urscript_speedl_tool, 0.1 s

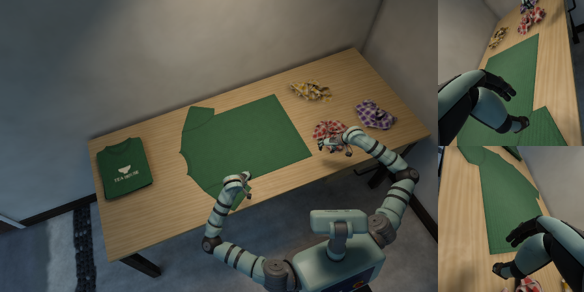R 426 1451 797, 0 100 -1, -91 0 41, 40, tips 13 14 104, 18 66 105, 4 66 106. L 2 1395 604, 0 100 0, -46 1 -89, 39, tips 13 -14 104, 18 -66 105, 4 -66 106. Base. Camera 2394, -8 86 50, 100 9 0

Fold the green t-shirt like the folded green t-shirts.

speedl(in_tool([-0.014, 0.074, 0.058, -0.08, 0.01, -0.64]), a=5) # right
rq_move(124) # right
set_thumb([0.000, 0.000, 0.000]) # right
set_index([0.000, 0.000, 0.000]) # right
set_middle([0.000, 0.000, 0.000]) # right
speedl(in_tool([-0.052, 0.064, 0.097, -0.08, -0.01, 0.62]), a=5) # left
rq_move(124) # left
set_thumb([0.000, 0.000, 0.000]) # left
set_index([0.000, 0.000, 0.000]) # left
set_middle([0.000, 0.000, 0.000]) # left
set_base([0.000, 0.000, 0.00])
